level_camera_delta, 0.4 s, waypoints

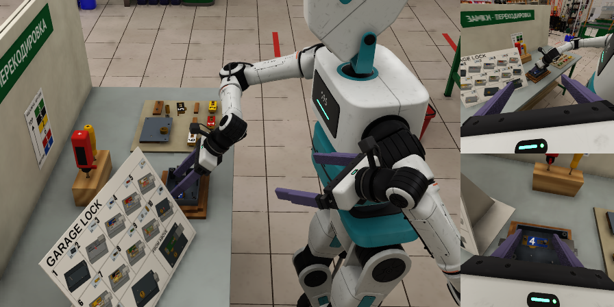R -158 990 1201, -64 77 2, 2 -1 100, 83. L 155 724 903, -64 41 65, 67 -13 74, 128. Base. Camera 1043, 0 59 81, 100 0 0

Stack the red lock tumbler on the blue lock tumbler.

R509460542500500500508 L500500500 B500500500
